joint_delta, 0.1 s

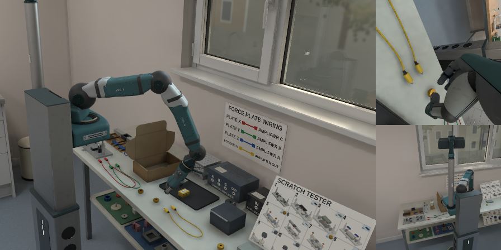R joints 45 69 87 57 125, 361 -275 96, 24 45 -86, -97 5 -25, 11, tips 18 28 106, 18 66 108, 6 44 74. Torso joints 872. Base. Camera -642 -1431 1012, 64 69 -36, 75 -66 6

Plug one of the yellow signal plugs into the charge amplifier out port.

R498544423578574501t500500500i500500500m500500500
